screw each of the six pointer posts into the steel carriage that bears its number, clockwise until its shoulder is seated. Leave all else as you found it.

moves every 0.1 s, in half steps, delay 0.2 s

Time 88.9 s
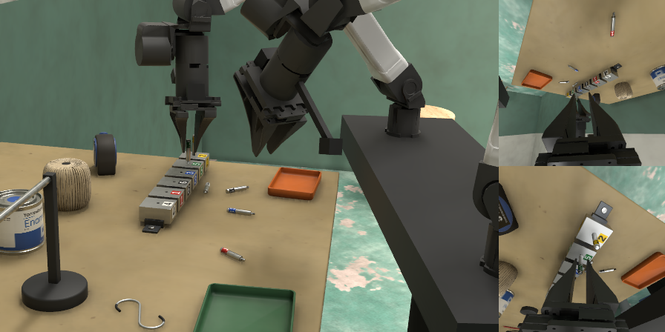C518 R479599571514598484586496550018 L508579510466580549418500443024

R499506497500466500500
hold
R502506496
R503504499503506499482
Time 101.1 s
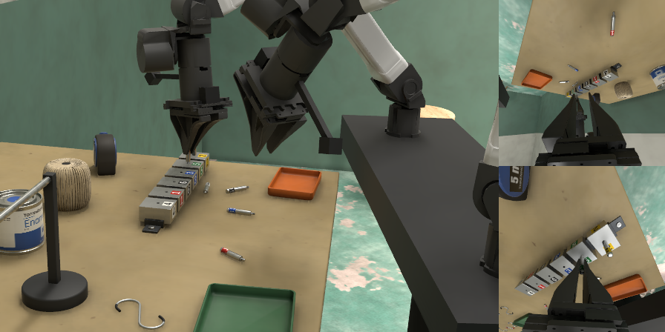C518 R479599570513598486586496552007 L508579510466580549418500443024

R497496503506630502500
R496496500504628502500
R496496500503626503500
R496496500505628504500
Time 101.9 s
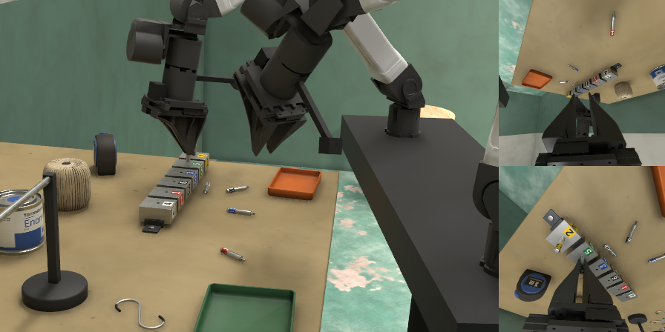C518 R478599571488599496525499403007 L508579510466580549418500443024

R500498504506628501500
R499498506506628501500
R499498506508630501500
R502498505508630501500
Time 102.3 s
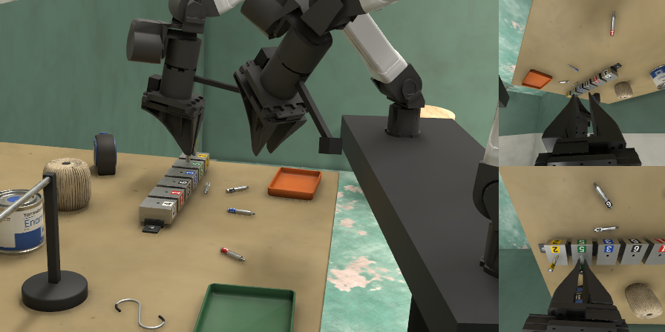C518 R478599571490599510443503418007 L508579510466580549418500443024

R504498502506628501500
R505498498504610500511
R498498504502528501500
R494498508499440502500
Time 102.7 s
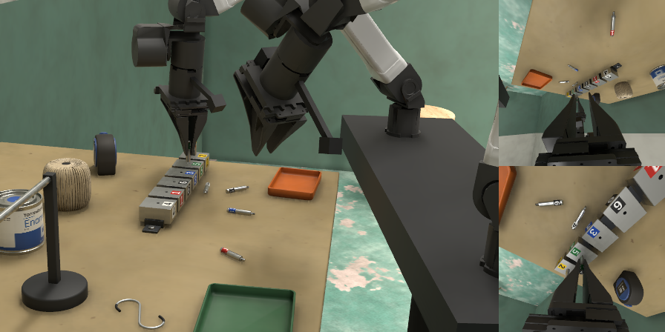C518 R479599570501599517402504480009 L508579510466580549418500443024

R497498497495384502500
R500498491493374501500
R500498496494372499500
R502496496496372500500
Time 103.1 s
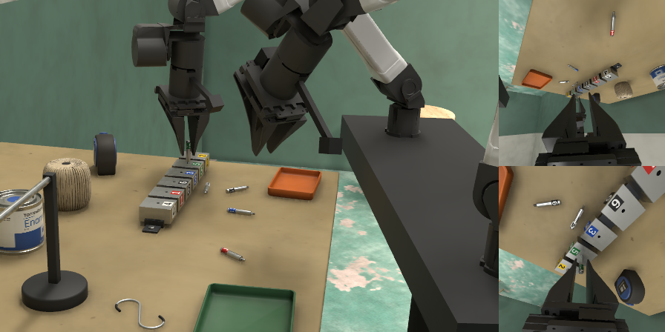C518 R478599570494599514417503444018 L508579510466580549418500443024

R501498494495370502500
R497498492495370502500
R502498494494370499500
R506498496494372498500
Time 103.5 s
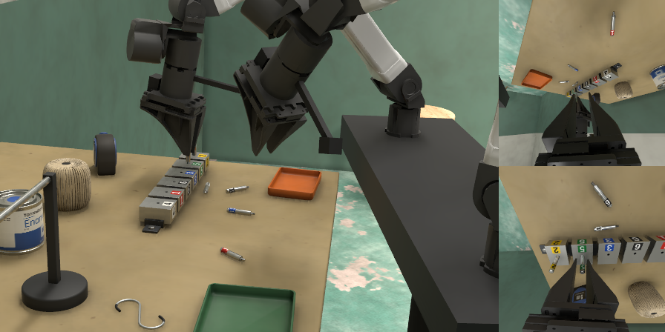C518 R478599570487599501491500400018 L508579510466580549418500443024

R502500496494374499500
R502500496493372501500
R502500496492372499500
R504498495494372499500
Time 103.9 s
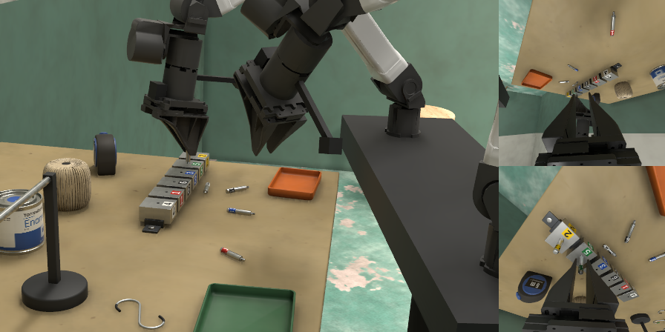C518 R479599570492599488570497429018 L508579510466580549418500443024

R504496495494374499500
R502498496492372499500
R501496503494372498500
R498496506494382499500
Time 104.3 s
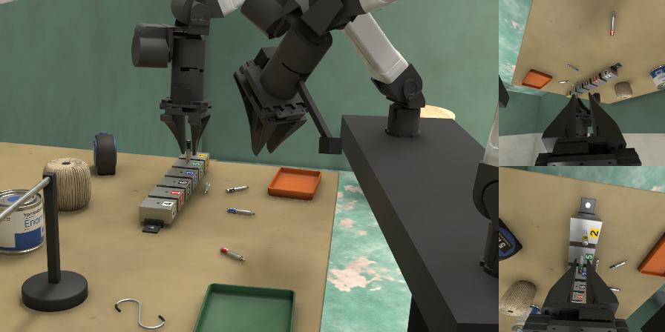C518 R479599571506598484600495508018 L508579510466580549418500443024

R496496505496422500500
R497498503497468501500
hold
hold
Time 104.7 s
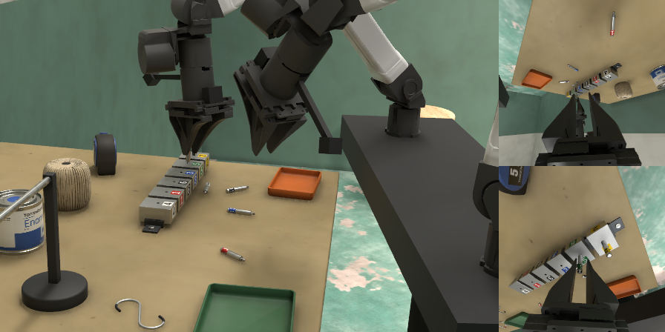C518 R479599571517598488573495568018 L508579510466580549418500443024

R497498497502550501482
R495498491503598503500
R494498499505626504500
R493498506506628502500
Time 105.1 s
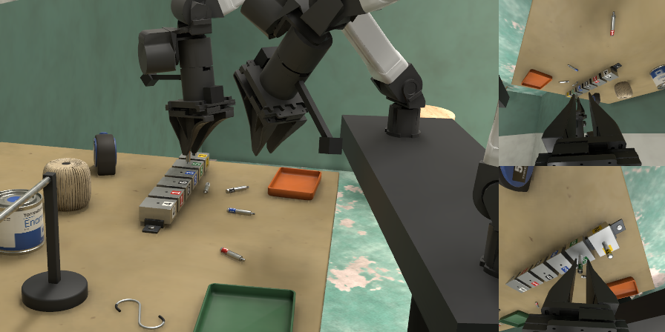C518 R479599570512598484590496543007 L508579510466580549418500443024

R494498504506628502500
R494498504506626502500
R495496502506628502500
R497496503506628502500
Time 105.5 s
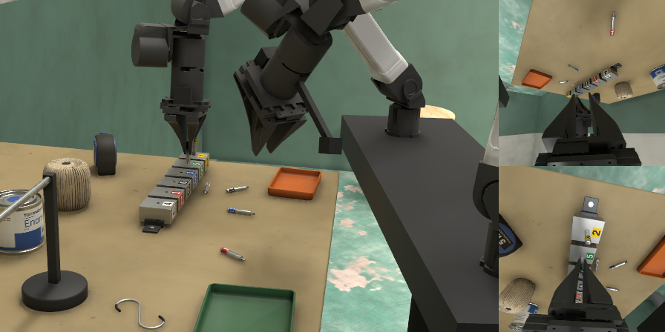C518 R478599571499599484595496468007 L508579510466580549418500443024

R497496503506630502500
R497496503506630502500
R500496504506630501500
R502496505506628501500
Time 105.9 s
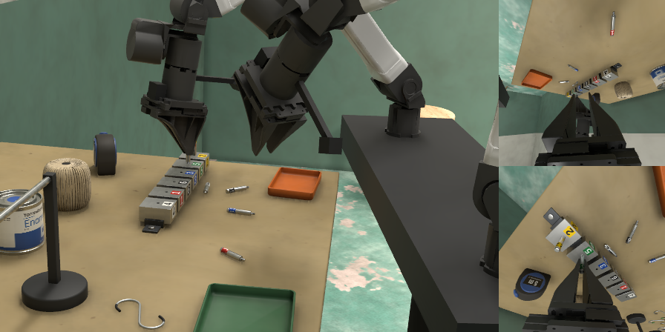C518 R478599571487599496526499403007 L508579510466580549418500443024

R502496505506628501500
R502496505506630501500
R502496505506630501500
R503496503506628501500
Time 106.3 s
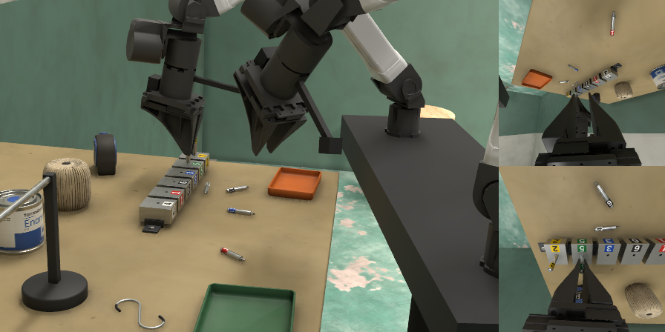C518 R478599571490599510442503418007 L508579510466580549418500443024

R507496499504626500500
R506496496504610500511
R501496503502530501500
R495496507497440501500
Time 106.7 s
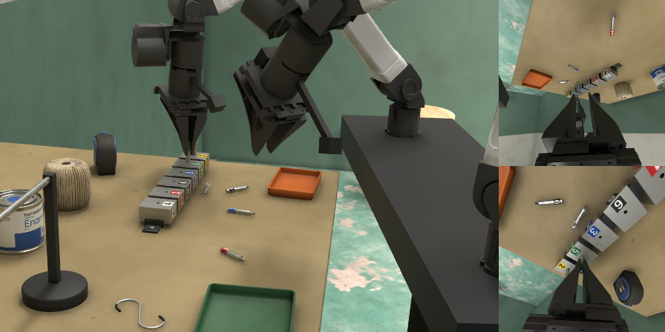C518 R479599571502598518401504489007 L508579510466580549418500443024

R497496497495386502500
R500496491493370501500
R500496496493370501500
R499494497495372502500
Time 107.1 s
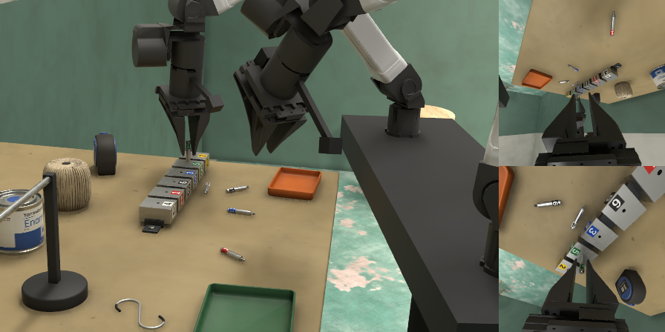C518 R478599570494599515417503444018 L508579510466580549418500443024

R500496496495372502500
R502496494496372500500
R504496495494370499500
R504498495494370499500
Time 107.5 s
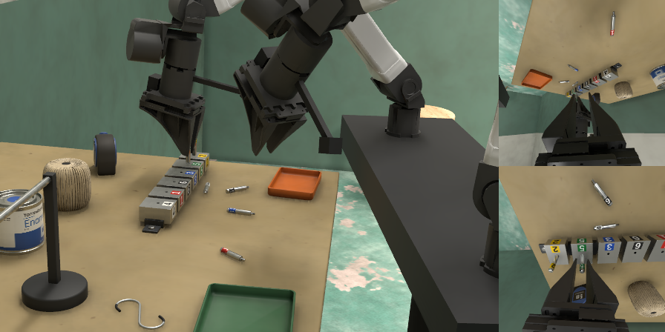C518 R478599570487599502490500400018 L508579510466580549418500443024

R502498494494372499500
R502498494494374499500
R502498496494374499500
R500498496491372500500
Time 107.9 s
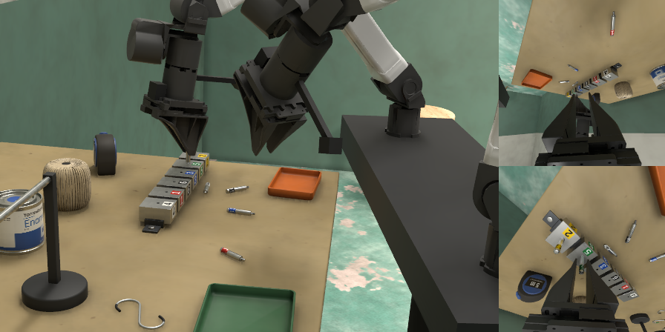C518 R479599570493599489571497429018 L508579510466580549418500443024

R502498494491372500500
R503496497494372499500
R503496503494374499500
R501496507496392498482
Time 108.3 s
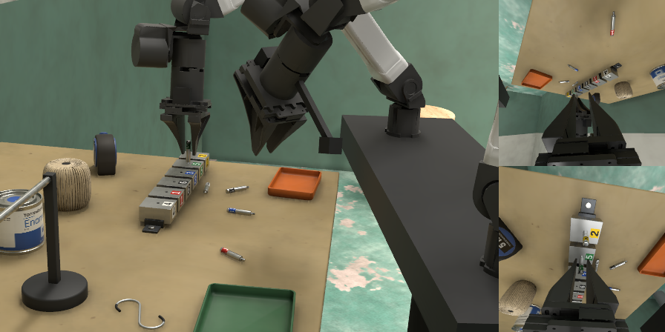C518 R479599570506598483599496509018 L508579510466580549418500443024

R501496494497472501500
R498496488499560502500
R498496499504614502500
R496496505506626502500
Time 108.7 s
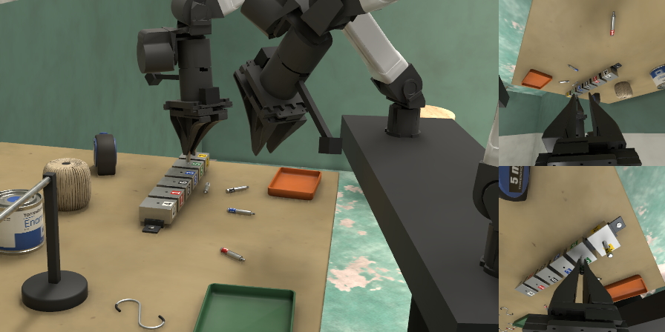C518 R479599571513598486586496551007 L508579510466580549418500443024

R497496503506626502500
R496496500504628502500
R496496500503628503500
R496496500503628503500
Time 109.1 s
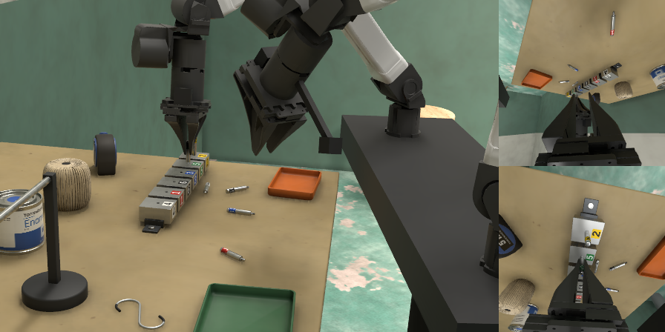C518 R478599571497599485591496458007 L508579510466580549418500443024

R496496500505630504500
R495496502506628502500
R498496504506626502500
R500496504506626501500
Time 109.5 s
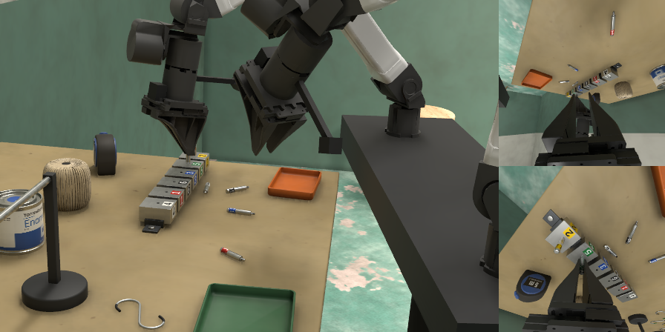C518 R478599571488599495535499407007 L508579510466580549418500443024

R501496507506628501500
R501496507506628501500
R501496507508628501500
R501496507508628501500
